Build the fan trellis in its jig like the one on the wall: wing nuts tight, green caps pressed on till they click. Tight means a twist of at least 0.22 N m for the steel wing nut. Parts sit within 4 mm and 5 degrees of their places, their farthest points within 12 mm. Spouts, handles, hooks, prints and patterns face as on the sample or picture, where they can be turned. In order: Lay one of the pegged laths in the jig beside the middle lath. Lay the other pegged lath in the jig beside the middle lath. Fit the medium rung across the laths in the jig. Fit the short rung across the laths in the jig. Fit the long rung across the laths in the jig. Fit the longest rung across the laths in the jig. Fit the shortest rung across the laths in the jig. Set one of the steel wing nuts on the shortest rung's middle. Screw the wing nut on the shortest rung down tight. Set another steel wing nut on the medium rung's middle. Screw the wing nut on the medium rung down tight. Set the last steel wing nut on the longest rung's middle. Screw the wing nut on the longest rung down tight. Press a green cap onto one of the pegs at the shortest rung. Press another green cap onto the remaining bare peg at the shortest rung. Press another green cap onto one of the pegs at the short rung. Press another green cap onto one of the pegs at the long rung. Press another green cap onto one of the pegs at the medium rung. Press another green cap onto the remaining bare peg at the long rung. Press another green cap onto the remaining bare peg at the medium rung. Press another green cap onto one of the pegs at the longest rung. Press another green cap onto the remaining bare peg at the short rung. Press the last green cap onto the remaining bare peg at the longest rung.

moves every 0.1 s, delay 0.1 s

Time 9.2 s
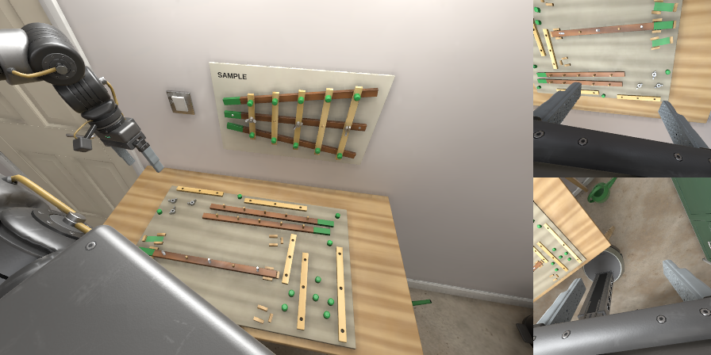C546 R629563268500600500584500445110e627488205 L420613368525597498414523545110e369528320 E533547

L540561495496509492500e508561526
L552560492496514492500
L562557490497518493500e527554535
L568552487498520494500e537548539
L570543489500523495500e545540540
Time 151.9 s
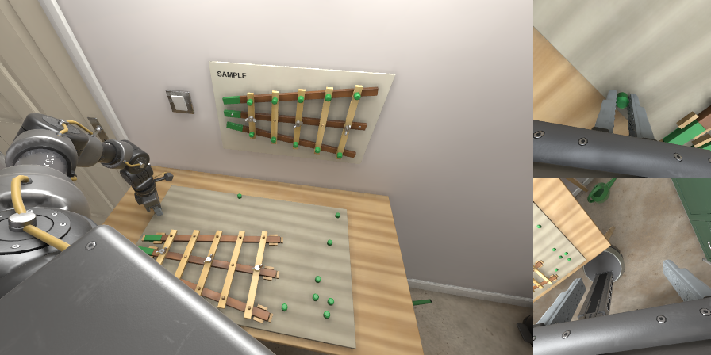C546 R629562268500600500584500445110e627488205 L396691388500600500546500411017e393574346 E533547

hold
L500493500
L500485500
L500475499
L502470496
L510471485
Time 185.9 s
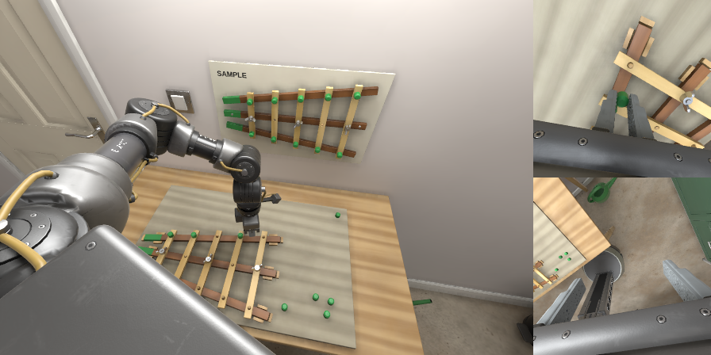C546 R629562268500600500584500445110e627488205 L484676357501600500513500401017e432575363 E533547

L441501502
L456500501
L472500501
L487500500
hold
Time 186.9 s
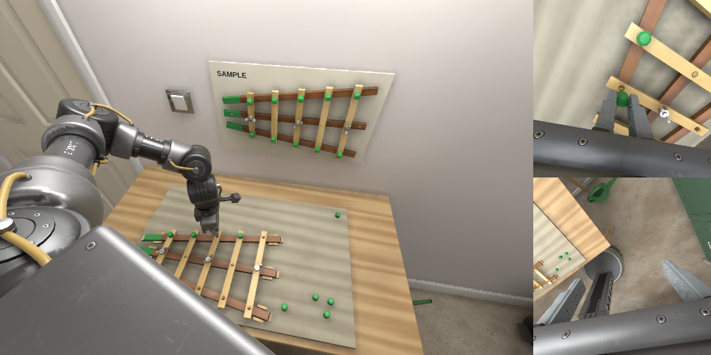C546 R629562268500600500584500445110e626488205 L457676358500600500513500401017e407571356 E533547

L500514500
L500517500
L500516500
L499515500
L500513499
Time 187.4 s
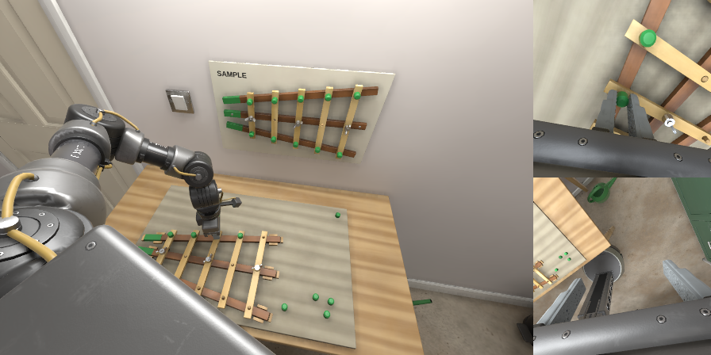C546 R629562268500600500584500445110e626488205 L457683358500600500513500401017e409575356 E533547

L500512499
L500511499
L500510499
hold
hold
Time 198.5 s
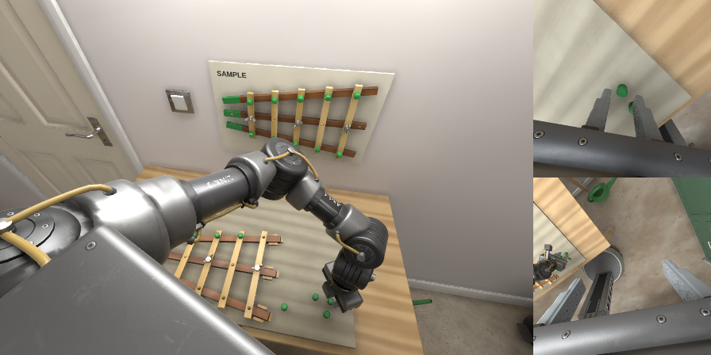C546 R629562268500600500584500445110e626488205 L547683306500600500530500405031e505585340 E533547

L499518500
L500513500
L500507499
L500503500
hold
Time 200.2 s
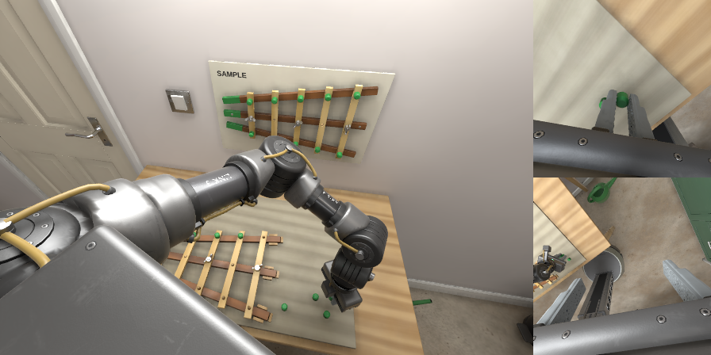C546 R629562268500600500584500445110e626488205 L546679306500600500530500405017e504584341 E533547

L444489501
L437497501
L433501502e457503522
L434502501e457503519
L434501501
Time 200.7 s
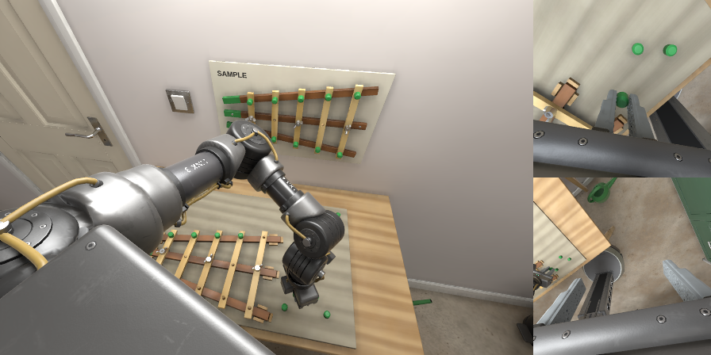C546 R629562268500600500584500445110e627488205 L517675307501600500530500405017e488583352 E533547

L435501500
L435501501
L435502501
L438502501
L445501501
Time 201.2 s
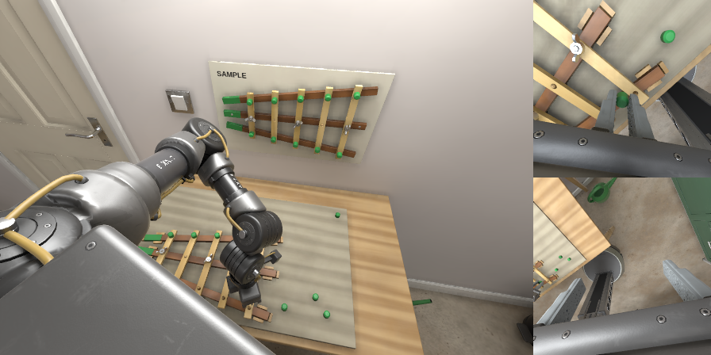C546 R629562268500600500584500445110e627488205 L484676308500600500530500405017e461586360 E533547

L459500500
L474500500e470498500
L488500500
L497500500
hold
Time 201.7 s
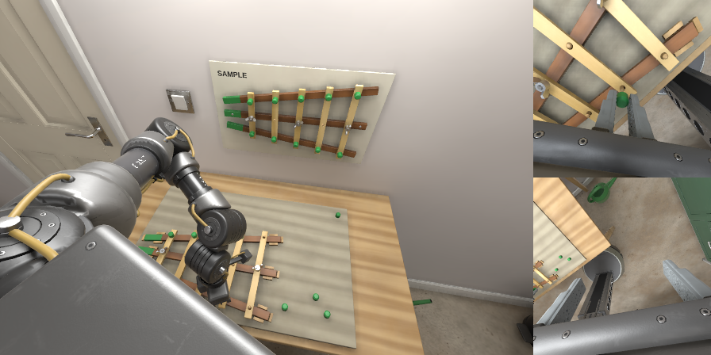C546 R629562268500600500584500445110e627488205 L469676308500600500530500405017e441586360 E533547

hold
hold
L500506500
L500512500
L500516500
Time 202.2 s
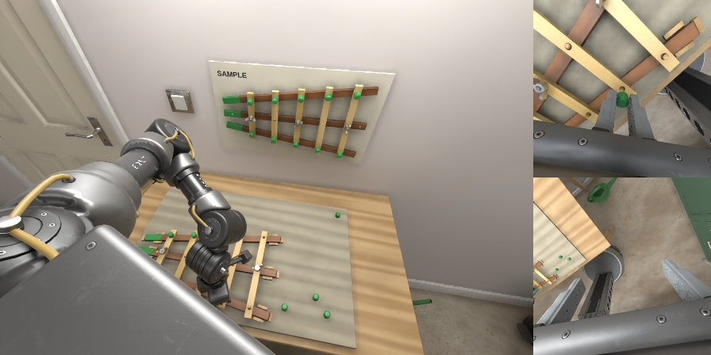C546 R629562268500600500584500445110e627488205 L469678308500600500530500404017e441586360 E533547

L500517501
L500516500
L499514500
L500512500
L500512500
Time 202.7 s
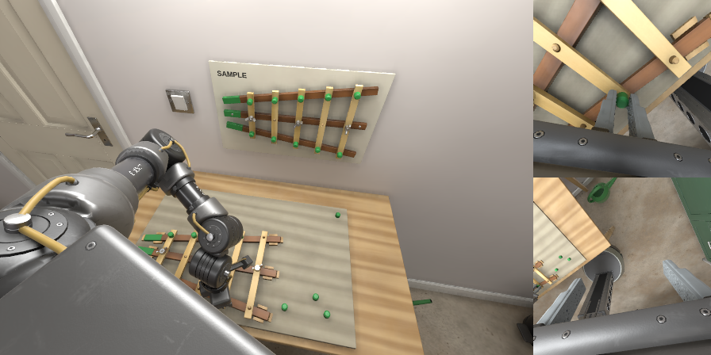C546 R629562268500600500584500445110e627488205 L469685308500600500530500404017e436592358 E533547

hold
L500509500
hold
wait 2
L500506500
L500502500
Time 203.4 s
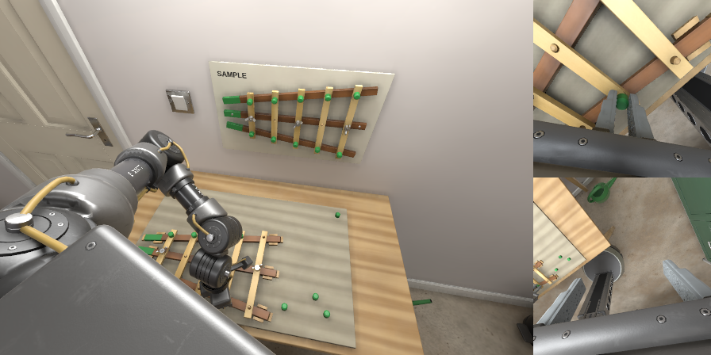C546 R629562268500600500584500445110e627488206 L469686309500600500529500404016e435592358 E533547

L500499500
L500496500
L500495500
hold
hold
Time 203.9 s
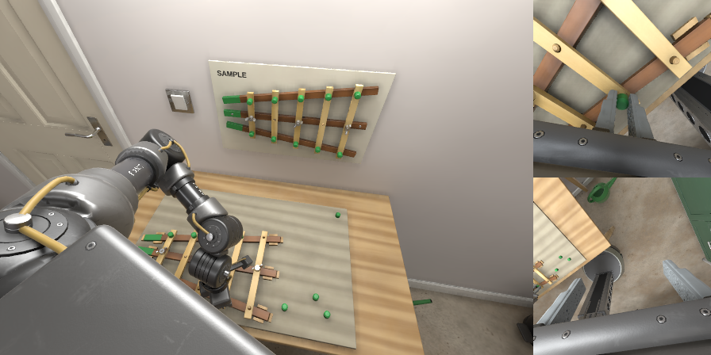C546 R629562268500600500584500445110e627488205 L469684308500600500530500404016e436591357 E533547

L500500500
hold
L500498500
L500495500
hold
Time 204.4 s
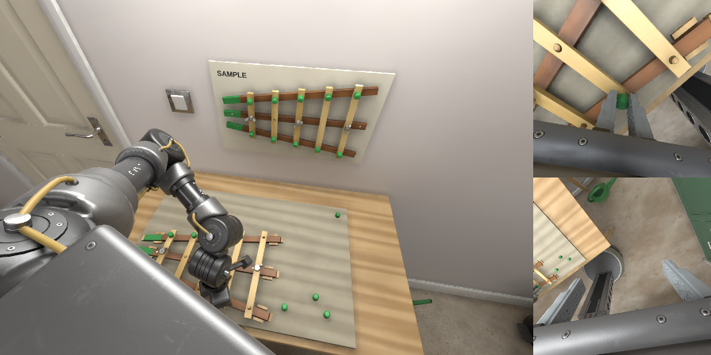C546 R629562268500600500584500445110e627488205 L469684308500600500530500405016e436591357 E533547

L500501500
L500506500
L500507500
L500506500500500500514
hold
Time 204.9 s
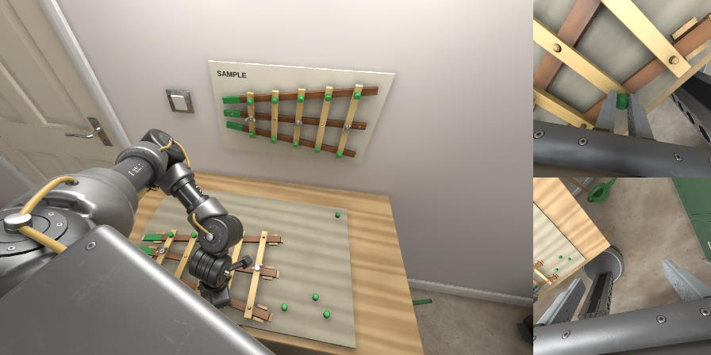C546 R629562268500600500584500445110e626488205 L469685308500600500530500404016e436592357 E533547

hold
hold
L500497500
L500492500
L500488500
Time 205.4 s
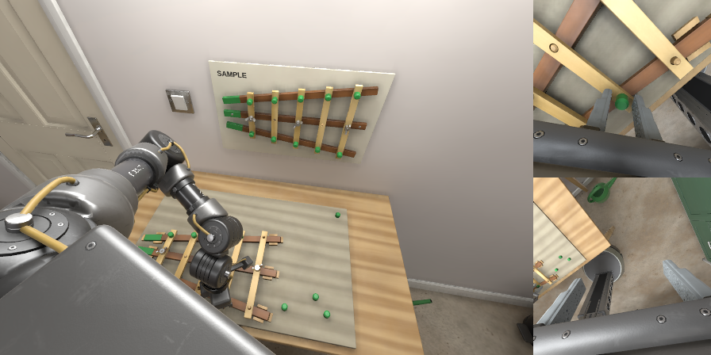C546 R629562268500600500584500445110e626488205 L469685308500600500530500405030e436592357 E533547

L500487500
L499489500
hold
hold
hold
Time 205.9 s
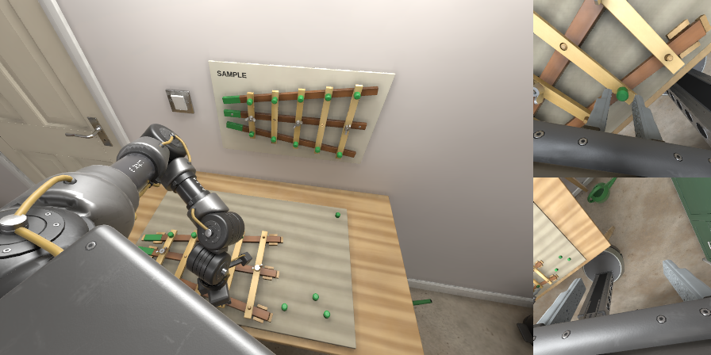C546 R629562268500600500584500445110e626488205 L468680308500600500530500404030e438589359 E533547

L500500500500500500470
hold
hold
hold
hold
hold
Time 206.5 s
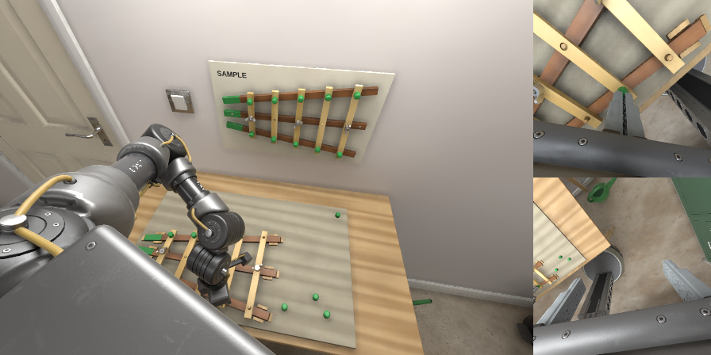C546 R629562268500600500584500445110e626488205 L468680308500600500530500404002e438589359 E533547

L500503500
L500508500
L500511500
L500513499
L500515499
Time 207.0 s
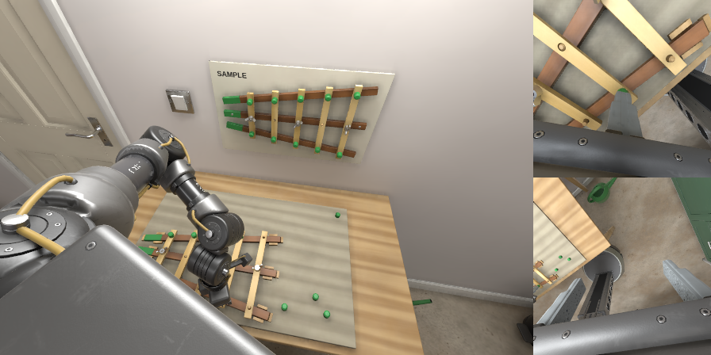C546 R629562268500600500584500445110e626488205 L469682309500600500530500404000e437590359 E533547

hold
hold
hold
hold
L500510500
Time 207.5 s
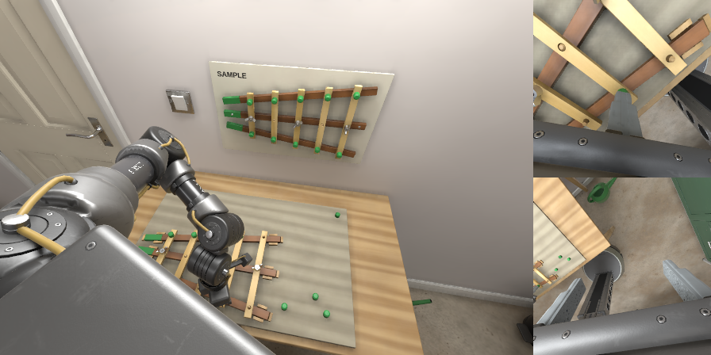C546 R629562268500600500584500445110e627488206 L468682309500600501529501404000e437590359 E533547

L500506500
L500501500
L500497500500500500530
hold
L500497499
hold
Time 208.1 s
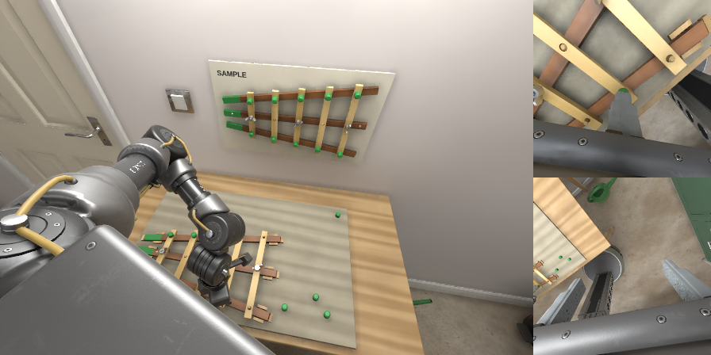C546 R629562268500600500584500445110e626488205 L469681308500600500529500404002e438590358 E533547

hold
hold
L500501500
L500505500
L500508500e497503498
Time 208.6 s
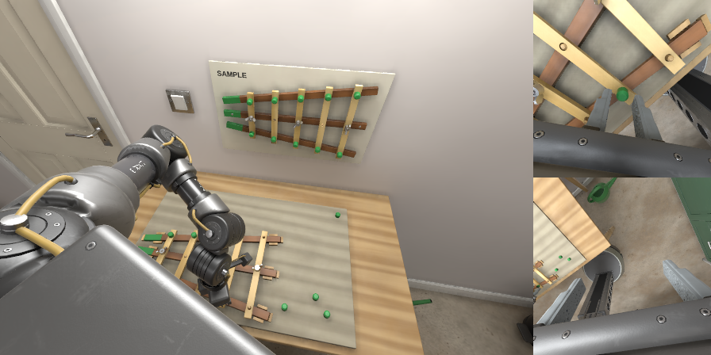C546 R629562268500600500584500445110e626488205 L469680308500600500530501404030e438590358 E533547

L500510500e494504498
L500510500e495505497
Le496504498
hold
L500500500
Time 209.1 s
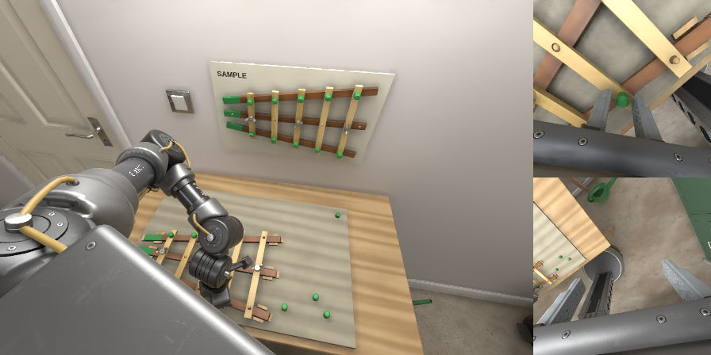C546 R629562268500600500584500445110e627488205 L469685308500600500529500404030e436592357 E533547

L500501500500500500470
hold
L500500500
hold
hold
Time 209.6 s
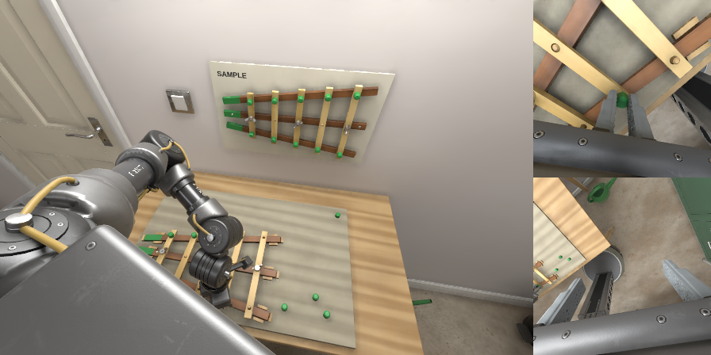C546 R629562268500600500584500445110e627488205 L469685308500600500529500404016e436592357 E533547

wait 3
L500497500
L500495500
hold
L500498499
hold
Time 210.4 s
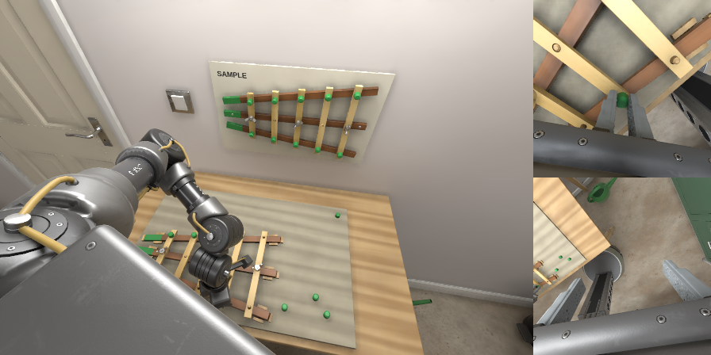C546 R629562268500600500584500445110e627488205 L469684308500600500530500404016e436591357 E533547

hold
L500502499
L500504499500500500515
hold
hold
hold
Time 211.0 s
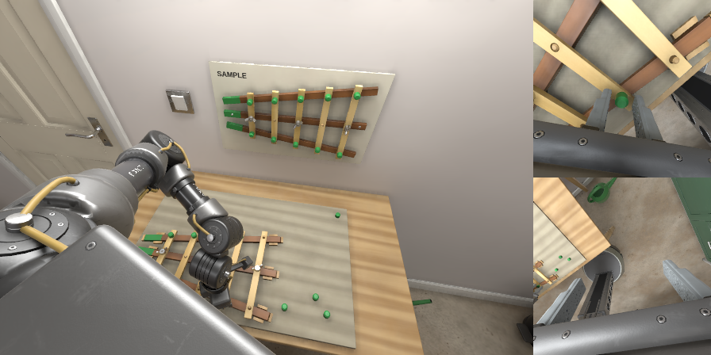C546 R629562268500600500584500445110e627488205 L469685308500600500529500404031e436592357 E533547

L500499501
L500494501
L501486500
L509478499
L520475500
L538482501e556485508
